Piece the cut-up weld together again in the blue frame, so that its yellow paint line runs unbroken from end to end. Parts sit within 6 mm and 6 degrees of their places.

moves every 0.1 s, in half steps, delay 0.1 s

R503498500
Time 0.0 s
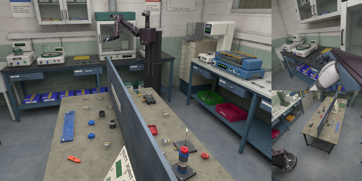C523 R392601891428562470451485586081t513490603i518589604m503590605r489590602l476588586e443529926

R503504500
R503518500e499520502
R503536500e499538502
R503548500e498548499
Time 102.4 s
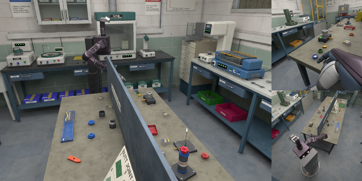C523 R470677738565569532545500411046t513499605i513579605m505537562r491534555l482533550e377610734

B574518457
B575518457
B574518457
B573517457
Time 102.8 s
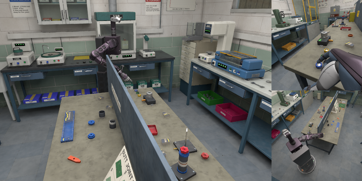C523 R488677732568569523533500406046t513499605i513579605m505537562r491534555l482533550e395610740

B575518456
B575518456
B574518456
B573517457
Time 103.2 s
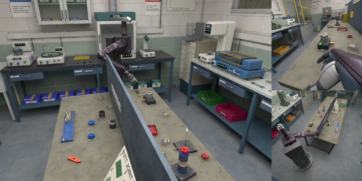C523 R505677724571569514520500402046t513499605i513579605m505537562r491534555l482533550e414610744

B573517457
B571517459
B572517458
B569516460
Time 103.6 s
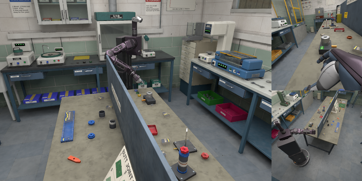C523 R521677714572569505507500400046t513499605i513579605m505537562r491534555l482533550e433610745

B567516460
B565516462
B563516463
B562516464
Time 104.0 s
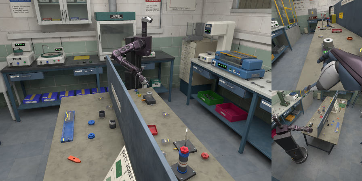C523 R534677703572569497496500400046t513499605i513579605m505537562r491534555l482533550e451610744

B559515465
B556514467
B553513469
B550512471
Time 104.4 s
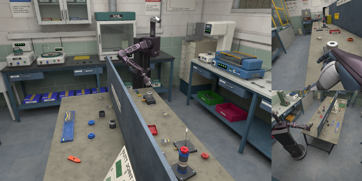C523 R544677692571569490486500401046t513499605i513579605m505537562r491534555l482533550e465610742

B548512472
B545511473
B541511475
B538510478
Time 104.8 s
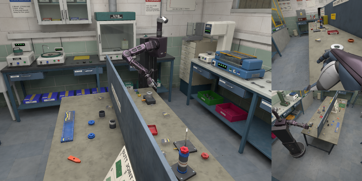C523 R551677683570569484478500402046t513499605i513579605m505537562r491534555l482533550e477610739

B534509480
B530508482
B526507485
B523506487
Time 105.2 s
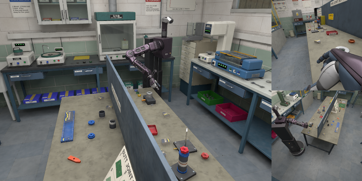C523 R556677677569569480473500404046t513499605i513579605m505537562r491534555l482533550e485610737

B519505489
B515504491
B511503494
B507502496
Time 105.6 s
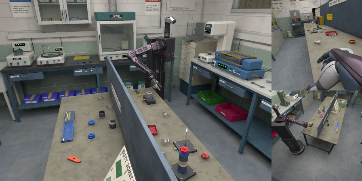C523 R558677673569569478470500405046t513499605i513579605m505537562r491534555l482533550e489610735

hold
B502500498
B505501497
B509502495
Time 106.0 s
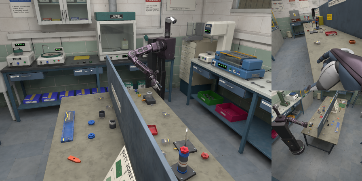C523 R558677673569569478469500405046t513499605i513579605m505537562r491534555l482533550e490610735

B513504492
B518504489
B522505487
B525506486
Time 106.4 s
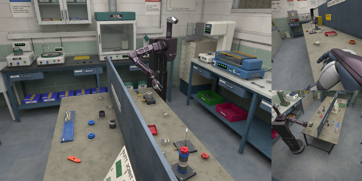C523 R560677669568569476467500406046t513499605i513579605m505537562r491534555l482533550e493610733

B529507483
B533508481
B536508479
B539509477
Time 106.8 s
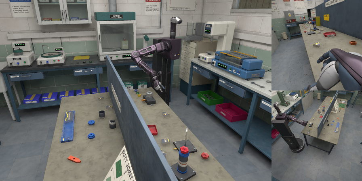C523 R564677661566569472461500408046t513499605i513579605m505537562r491534555l482533550e501610729

B543510474
B546511472
B550511471
B552511470
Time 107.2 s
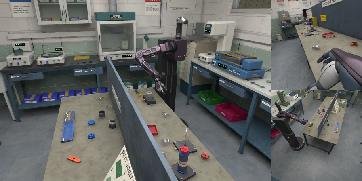C523 R568677650564569467454500411046t513499605i513579605m505537562r491534555l482533550e511610723

B555512468
B558513466
B561513464
B563514462
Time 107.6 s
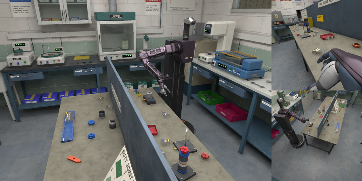C523 R572677636560569460445500416046t513499605i513579605m505537562r491534555l482533550e523610714

B565514462
B567514461
B569514460
B570515458
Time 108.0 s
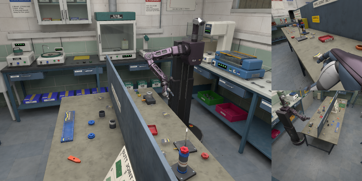C523 R576677619555569453436500423046t513499605i513579605m505537562r491534555l482533550e535610702

B571515458
B573516457
B574516457
B574516456
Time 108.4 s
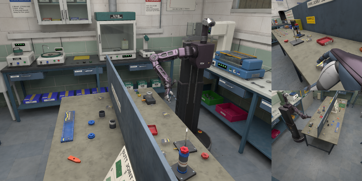C523 R577677600549569447426500432046t513499605i513579605m505537562r491534555l482533550e547610688

B574515456
B576516456
B575516457
B576516456
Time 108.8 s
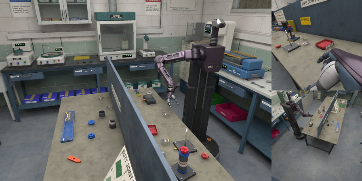C523 R575677581541569441418500443046t513499605i513579605m505537562r491534555l482533550e558610672

B575515455
B573515457
B574516457
B573516457
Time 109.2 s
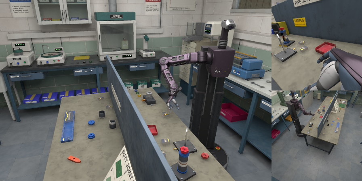C523 R571677562533569436411500454046t513499605i513579605m505537562r491534555l482533550e566610654

B571515458
B569514459
B567514461
B565514461
